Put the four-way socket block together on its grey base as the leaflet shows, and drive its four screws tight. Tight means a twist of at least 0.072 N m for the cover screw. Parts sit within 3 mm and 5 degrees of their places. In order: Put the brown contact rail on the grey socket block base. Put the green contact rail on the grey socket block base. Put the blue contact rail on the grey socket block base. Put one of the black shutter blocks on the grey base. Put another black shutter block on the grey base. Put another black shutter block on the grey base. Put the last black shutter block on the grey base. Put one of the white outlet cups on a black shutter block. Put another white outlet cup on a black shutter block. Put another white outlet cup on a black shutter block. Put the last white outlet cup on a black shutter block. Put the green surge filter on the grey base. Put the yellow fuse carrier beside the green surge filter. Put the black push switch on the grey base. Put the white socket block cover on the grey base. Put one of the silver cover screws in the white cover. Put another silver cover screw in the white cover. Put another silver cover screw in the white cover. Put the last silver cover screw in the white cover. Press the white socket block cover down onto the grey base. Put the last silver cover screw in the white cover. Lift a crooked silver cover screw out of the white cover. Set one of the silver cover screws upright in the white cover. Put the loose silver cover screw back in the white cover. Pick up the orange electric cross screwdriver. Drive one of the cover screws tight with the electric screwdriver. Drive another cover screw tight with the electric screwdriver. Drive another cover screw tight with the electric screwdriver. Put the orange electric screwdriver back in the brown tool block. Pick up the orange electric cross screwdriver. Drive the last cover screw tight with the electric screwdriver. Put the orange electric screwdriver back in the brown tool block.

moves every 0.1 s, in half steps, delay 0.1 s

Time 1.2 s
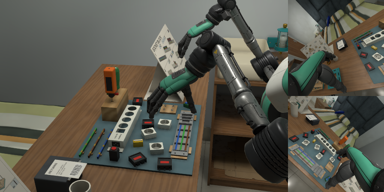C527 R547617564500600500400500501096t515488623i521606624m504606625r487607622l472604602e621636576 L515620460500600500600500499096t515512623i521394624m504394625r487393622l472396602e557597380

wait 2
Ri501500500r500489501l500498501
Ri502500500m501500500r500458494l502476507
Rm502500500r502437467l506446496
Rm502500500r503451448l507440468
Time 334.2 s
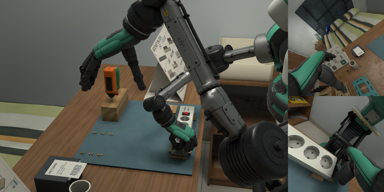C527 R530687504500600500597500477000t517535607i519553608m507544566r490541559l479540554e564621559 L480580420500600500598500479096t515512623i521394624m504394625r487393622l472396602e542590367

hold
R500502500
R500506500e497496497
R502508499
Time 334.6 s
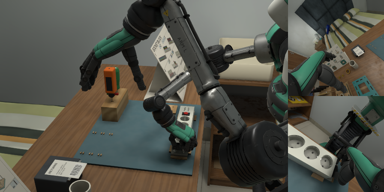C527 R530687504500600500597500477000t518535607i519553608m507544566r490541559l479540554e564621559 L480580421500600500598500478096t515512623i521394624m504394625r487393622l472396602e542590367

R503508495t501505498i500498499
R502502493
R501500494
Rt501503498
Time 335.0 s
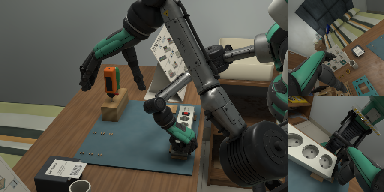C527 R530688503500600500597500477000t518535607i519554608m507544566r490541559l479540554e564621558 L480580420500600500598500479096t515512623i521394624m504394625r487393622l472396602e542589367

R500500500
hold
Rt500504498
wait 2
R501496502
R501492502t500503499
Rm500500501
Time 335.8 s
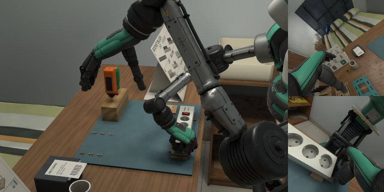C527 R530688503500600500597500477000t518535607i519554608m507544566r490541559l479540554e564621558 L480580420500600500598500479096t515512623i521394624m504394625r487393622l472396602e542589367

hold
Ri500499500m500499501r500500501l500500501
Rt499501499
Rt499502499i500498499
Rt500501500i500499500m500500501
Rt500498500i499504500m500500502r500500502l500500502
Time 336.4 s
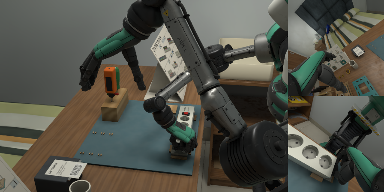C527 R530688503500600500597500477000t518538605i519551607m507543567r490541560l478540555e564620558 L480580420500600500598500478096t515512623i521394624m504394625r487393622l472396602e542589367

Rt500494502i499509501l500499504
Rt500493502i499510501m499500502r500500502
Rt500495501m499500502r500500502l501499503
Rm500500502
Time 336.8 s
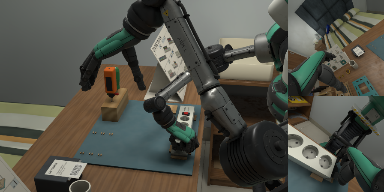C527 R530688503500600500597500477004t518532607i518561608m506543570r490541563l478539558e564620558 L480580420500600500598500479096t515512623i521394624m504394625r487393622l472396602e542589367

Rm500500502r500500502
Rm500500502
R500492500m500500503r500500502
R500478500r500499501
R499458498
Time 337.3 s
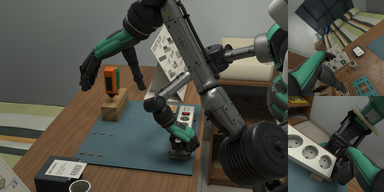C527 R530687503500600500597500477006t518531607i518562608m506543574r490541566l479539560e564620558 L480580420500600500598500479096t515512623i521394624m504394625r487393622l472396602e542589367

R500444497
R500440497
R500450497
R500468497
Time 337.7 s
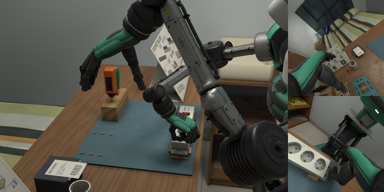C527 R530676502500600500597500477007t518531607i518562608m506543574r490540566l479539560e563617560 L480580420500600500598500479096t515512623i521394624m504394625r487393622l472396602e542589367

R500484500
hold
hold
hold
R500486500t500497500i499503500e496488501
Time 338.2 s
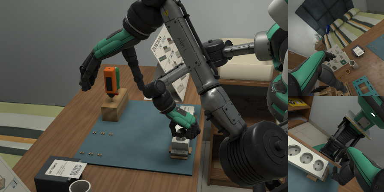C527 R530673502500600500597500477007t518531607i518562608m506543574r490540566l479539560e563616560 L480580420500600500598500479096t515512623i521394624m504394625r487393622l472396602e542589367

R501472502502502499500
R500474510502512499500
R502488522503526500500
R503500539506542501500
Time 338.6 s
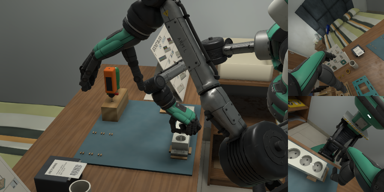C527 R530669503501600501596500472011t518528607i517565608m506543574r490540566l479539560e563613562 L480580420500600500598500479096t515512623i521394624m504394625r487393622l472396602e542589367

R504502549507554499500
R505502556507562499500
R504504559509564498500e554492559
R504504559509566498500e558490558
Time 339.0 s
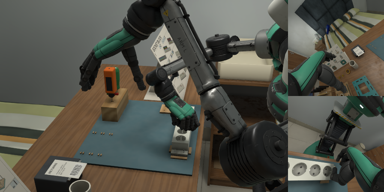C527 R531670513502600505579502438011t518528607i517565608m506543574r490540566l479539560e571614571 L480580421500600500598500478096t515512623i521394624m504394625r487393622l472396602e542589367

R503504560507566496500e559488552
R504506559506566495500e562490550
R503506560506566495500
R506506560506566495500
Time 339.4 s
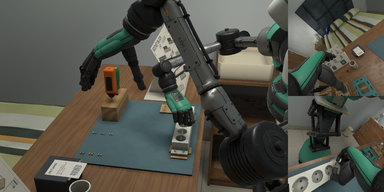C527 R532671525508599509543504410011t518528607i517565608m506543574r490540566l479539560e583611582 L480580420500600500598500479096t515512623i521394624m504394625r487393622l472396602e542589367

R504504561506566495500
R504506561505566493500
R503506560504566492500
R503506560502568493500
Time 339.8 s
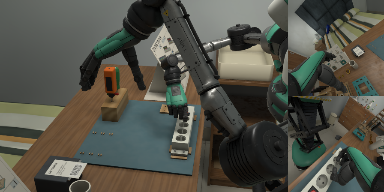C527 R533672538517598507498507400011t518528607i517565608m506543574r490540566l479539560e596610589 L480579421500600500598500478096t515512623i521394624m504394625r487393622l472396602e542590367

R504506561502568493500
R505506563501566492500
R504506564501566492500
R504506561499566493500
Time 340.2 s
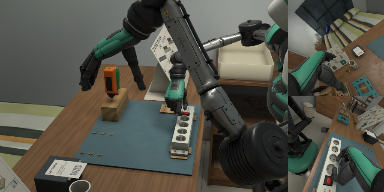C527 R535673550524597498453510412011t518528607i517565608m506543574r490540566l479539560e608607593 L480580421500600500598500478096t515512623i521394624m504394625r487393622l472396602e542590367

R504506561499566493500
R505506563496566493500
R505508563496568493500
R505508563495568494500
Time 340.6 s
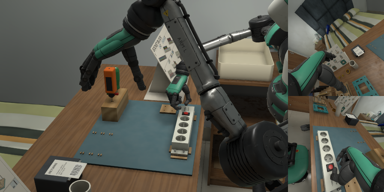C527 R536674562525596485419512442011t518528607i517565608m506543574r490540566l479539560e619603595 L480580420500600500598500479096t515512623i521394624m504394625r487393622l472396602e542590367

R507508562496566495500
R507508562496564495500
R509508558496562495500
R506508552495554497500
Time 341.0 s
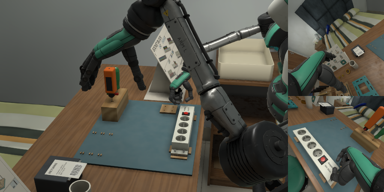C527 R537676574519594471402515484011t518528607i517565608m506543574r490540566l479539560e629599595 L480580421500600500598500479096t515512623i521394624m504394625r487393622l472396602e542590367

R506510539496544498500
R503522523497526500500
R502536512499512498500
R500544503
